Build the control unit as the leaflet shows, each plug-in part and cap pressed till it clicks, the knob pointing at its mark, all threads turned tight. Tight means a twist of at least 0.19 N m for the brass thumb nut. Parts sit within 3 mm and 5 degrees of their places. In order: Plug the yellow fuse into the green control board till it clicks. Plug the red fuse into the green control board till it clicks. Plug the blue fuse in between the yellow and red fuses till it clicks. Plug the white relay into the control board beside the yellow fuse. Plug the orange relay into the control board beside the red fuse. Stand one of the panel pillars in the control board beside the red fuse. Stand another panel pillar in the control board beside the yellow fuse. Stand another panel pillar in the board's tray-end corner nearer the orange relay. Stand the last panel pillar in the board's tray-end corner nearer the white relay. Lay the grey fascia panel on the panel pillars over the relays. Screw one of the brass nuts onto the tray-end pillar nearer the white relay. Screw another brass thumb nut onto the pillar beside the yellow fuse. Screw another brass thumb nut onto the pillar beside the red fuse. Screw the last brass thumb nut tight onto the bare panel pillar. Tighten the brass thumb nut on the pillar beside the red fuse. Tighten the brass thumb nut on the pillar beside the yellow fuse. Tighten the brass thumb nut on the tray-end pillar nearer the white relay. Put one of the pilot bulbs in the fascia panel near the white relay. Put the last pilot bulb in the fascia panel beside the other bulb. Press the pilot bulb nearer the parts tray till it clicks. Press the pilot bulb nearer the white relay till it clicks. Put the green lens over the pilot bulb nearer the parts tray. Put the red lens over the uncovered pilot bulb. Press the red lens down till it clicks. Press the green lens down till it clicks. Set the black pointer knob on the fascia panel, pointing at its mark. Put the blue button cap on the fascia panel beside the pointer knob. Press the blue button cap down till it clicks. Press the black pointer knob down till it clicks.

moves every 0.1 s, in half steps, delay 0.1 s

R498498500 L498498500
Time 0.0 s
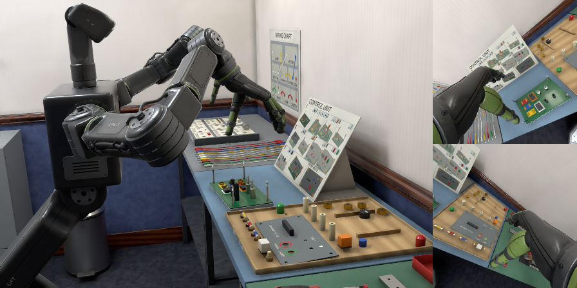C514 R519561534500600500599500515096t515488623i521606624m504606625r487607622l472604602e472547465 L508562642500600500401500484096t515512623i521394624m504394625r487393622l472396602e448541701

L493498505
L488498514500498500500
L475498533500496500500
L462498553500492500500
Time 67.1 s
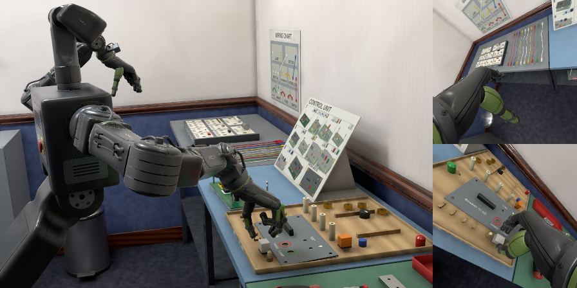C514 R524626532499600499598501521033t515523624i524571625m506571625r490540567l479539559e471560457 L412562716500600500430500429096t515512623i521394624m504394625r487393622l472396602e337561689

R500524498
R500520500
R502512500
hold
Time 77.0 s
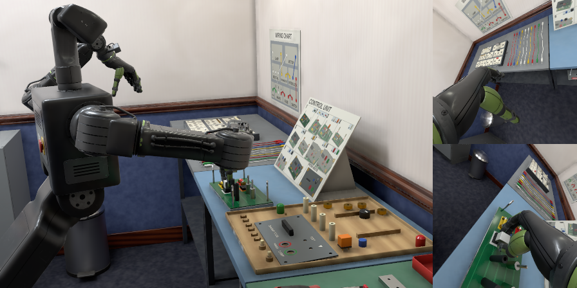C514 R504629641501600501478499598024t514526624i522565625m504565625r490543556l478542550e506576542 L413562716500600500430500429096t515512623i521394624m504394625r487393622l472396602e337561689

R500498498t501500500i501502500m501501500r500498504l500498503
R500496498t501500500i501501500l500499503
R500486498r500499504
R500470498l501500502
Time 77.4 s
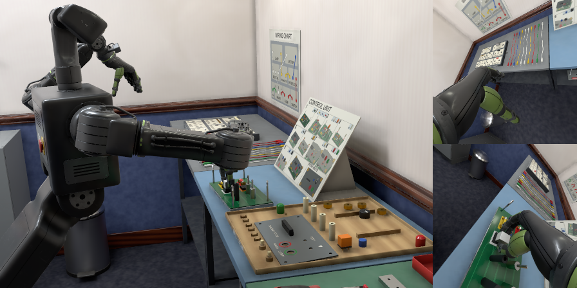C514 R504629641501600501479499598027t514525624i522567625m505567625r490541559l478541553e506576542 L413562716500600500430500429096t515512623i521394624m504394625r487393622l472396602e337561689

R501450496m501500500r500500502l501499503
R503436490500504500500i501500500r500499503l501499504
R514430476500510500500m501501500r500498503l500499504e512456477
R527436458500518500500t500494500i501506500m501507501r500499503
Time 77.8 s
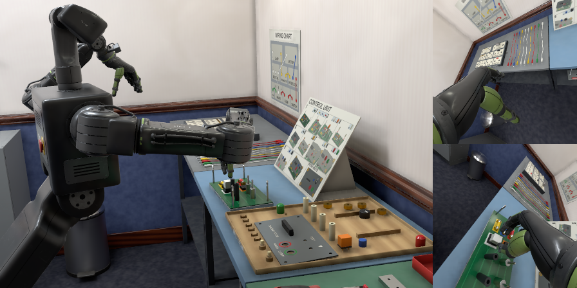C514 R505618640501600501481499598027t515525624i523567625m506567625r490541563l479540557e507572541 L413562716500600500430500429096t515512623i521394624m504394625r487393622l472396602e337561689

R540456437500526502500r500500502
R548476422500532502500
R553490415500536500500i500502500m500502500r500500501l501500501
R553496415500538500500
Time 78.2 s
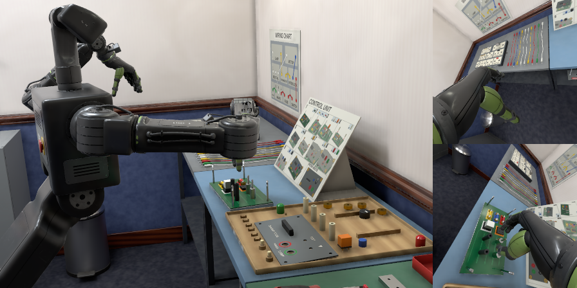C514 R514610626501600501501499600039t514520624i524573625m507573625r490540565l478539559e510566528 L413562716500600500430500429096t515512623i521394624m504394625r487393622l472396602e337561689

R553500415500538500500e493492424
R553500415500538500500e489488424
R553498415500536500500
R553498415500536502500
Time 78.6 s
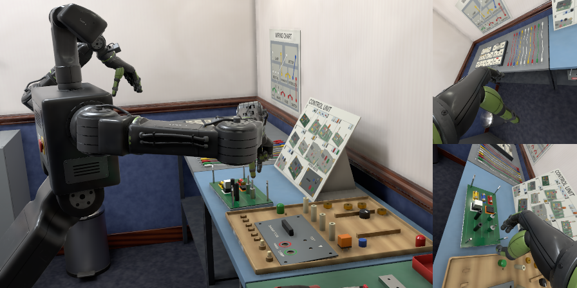C514 R525610608501600501529498596039t514519624i524573625m506574625r490540566l479539560e508564510 L413562716500600500430500429096t515512623i521394624m504394625r487393622l472396602e337561689

R553498415500536502500
R553500415498538500500
R553498415498538500500
R553498415500536500500
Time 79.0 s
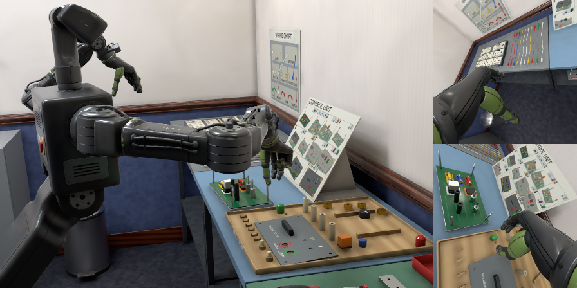C514 R537610590500600501554499584039t514519624i524573625m506574625r490540566l479539560e504564496 L413562716500600500430500429096t515512623i521394624m504394625r487393622l472396602e337561689

R554498413500536500500e477488452
R556500413498538500500
R555498415498538500500
R553500415498536500500
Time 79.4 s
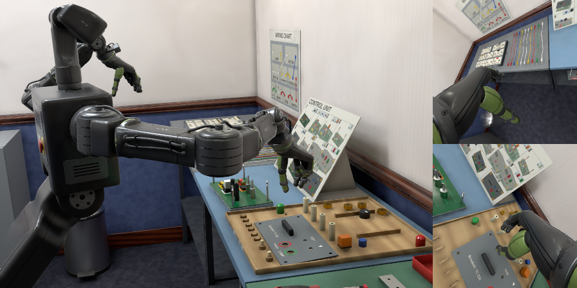C514 R549610571500600501575499566039t514519624i524573625m506574625r490540566l479539560e499562486 L413562716500600500430500429096t515512623i521394624m504394625r487393622l472396602e337561689

R553498415500536500500
R553498415500538500500
R555500415498538500500
R553502419498536500500
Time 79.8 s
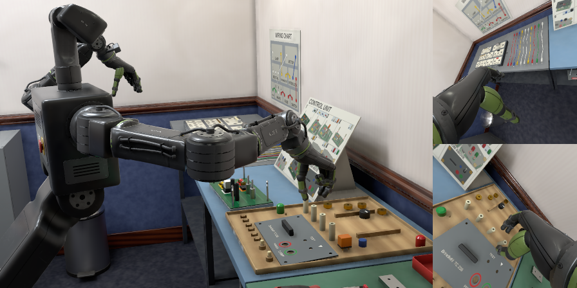C514 R561610553500600501591500542039t514519624i524573625m506574625r490540566l479539560e495562480 L413562716500600500430500429096t515512623i521394624m504394625r487393622l472396602e337561689

R548516426498532500500e493498491
R540532437500526500500e497502495
R526544459500518500500
R513552478498510498500
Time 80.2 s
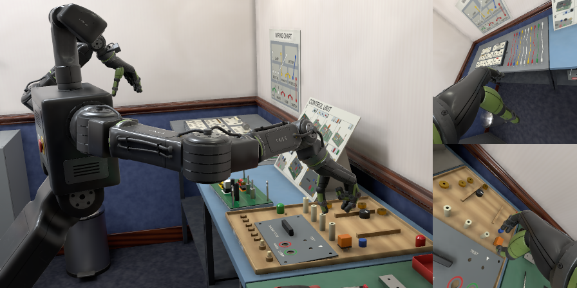C514 R570615538499600501598501522039t514519624i524573625m506574625r490540566l479539560e493562477 L413562716500600500430500429096t515512623i521394624m504394625r487393622l472396602e337561689

R503544492
R500530498
R500514500500500500500
hold
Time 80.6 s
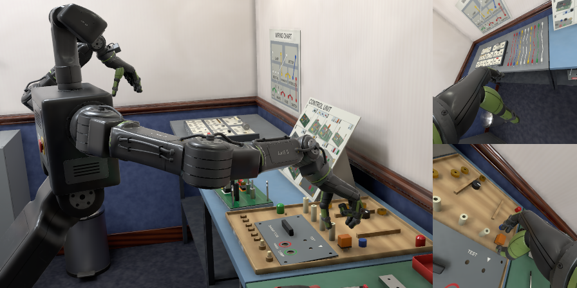C514 R572624537500600500598500519039t514519624i524573625m506574625r490540566l479539560e493565478 L413562716500600500430500429096t515512623i521394624m504394625r487393622l472396602e337561689

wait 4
R500500500
hold
hold
hold
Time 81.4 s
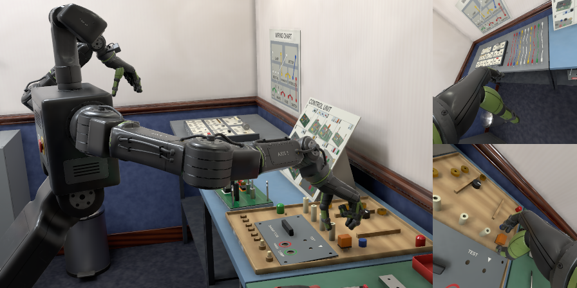C514 R572624537500600500598500519039t514519624i524573625m506574625r490540566l479539560e494565478 L413562716500600500430500429096t515512623i521394624m504394625r487393622l472396602e337561689

R507502491
R515506484
R515518484
R510528489
